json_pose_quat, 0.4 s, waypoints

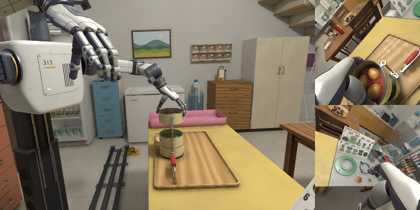R 537 -232 476, 0 0 -100, 100 0 0, 96, tips 15 -12 123, 21 106 124, 4 106 125, -13 107 122, -28 104 102. L 463 341 234, -11 -2 -99, -97 -23 11, 96, tips 15 14 121, 22 -117 116, 4 -117 120, -13 -114 118, -28 -109 98. Base. Camera 844 -547 503, -44 87 -23, 90 44 -4
{"right": {"position": [0.537, -0.232, 0.476], "rotation": [0.000, -0.707, -0.707, 0.000], "gripper": 0.096, "thumb": [0.015, -0.012, 0.123], "index": [0.021, 0.106, 0.124], "middle": [0.004, 0.106, 0.125], "ring": [-0.013, 0.107, 0.122], "little": [-0.028, 0.104, 0.102]}, "left": {"position": [0.463, 0.341, 0.234], "rotation": [0.043, 0.783, -0.619, -0.035], "gripper": 0.096, "thumb": [0.015, 0.014, 0.121], "index": [0.022, -0.117, 0.116], "middle": [0.004, -0.117, 0.120], "ring": [-0.013, -0.114, 0.118], "little": [-0.028, -0.109, 0.098]}, "base": [0.000, 0.000, 0.000]}

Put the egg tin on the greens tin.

{"right": {"position": [0.536, -0.233, 0.476]}, "left": {"position": [0.464, 0.341, 0.206], "rotation": [0.042, 0.783, -0.619, -0.034], "thumb": [0.011, -0.028, 0.122], "index": [0.019, -0.096, 0.122], "middle": [0.006, -0.095, 0.123], "ring": [-0.010, -0.098, 0.122]}}
